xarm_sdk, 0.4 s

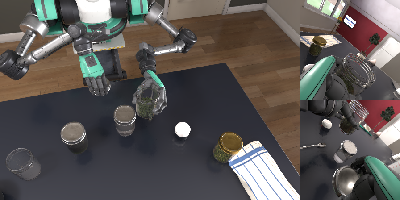R 449 -46 152, 0 0 -100, 97 25 1, 81, tips 16 0 125, 21 96 125, 4 97 125, -12 92 121, -27 91 109. L 634 96 208, 70 -65 -31, -68 -73 0, 66, tips 16 -4 124, 20 -84 125, 3 -86 125, -13 -88 122, -28 -87 109. Camera 1085 -60 887, -56 21 -80, 28 96 6
right.set_servo_cartesian([448.9, -45.7, 152.0, 179.7, -0.1, 104.2])
right.set_gripper_position(720)
right.move_thumb(15.8, 0.2, 124.8)
right.move_index(20.9, 96.2, 125.2)
right.move_middle(3.6, 96.9, 125.1)
right.move_ring(-12.5, 91.6, 121.4)
right.move_little(-27.2, 90.9, 108.6)
left.set_servo_cartesian([634.1, 96.3, 208.5, -179.3, -72.2, -43.7])
left.set_gripper_position(584)
left.move_thumb(16.1, -4.2, 123.9)
left.move_index(20.0, -84.3, 125.0)
left.move_middle(3.4, -85.9, 125.3)
left.move_ring(-12.9, -87.9, 121.6)
left.move_little(-28.3, -86.5, 109.0)

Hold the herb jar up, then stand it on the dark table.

right.set_servo_cartesian([443.6, -28.1, 221.2, 179.8, -0.1, 101.0])
right.set_gripper_position(586)
right.move_thumb(14.8, 44.2, 118.8)
right.move_index(20.0, 69.5, 125.1)
right.move_middle(4.6, 81.4, 124.2)
right.move_ring(-11.8, 85.1, 121.4)
right.move_little(-27.3, 91.8, 108.6)
left.set_servo_cartesian([522.1, 58.3, 197.4, -178.9, -72.2, -63.8])
left.set_gripper_position(453)
left.move_thumb(14.1, -47.2, 116.9)
left.move_index(20.0, -59.0, 121.2)
left.move_middle(3.9, -71.7, 122.3)
left.move_ring(-12.4, -82.0, 121.5)
left.move_little(-25.3, -81.5, 110.0)
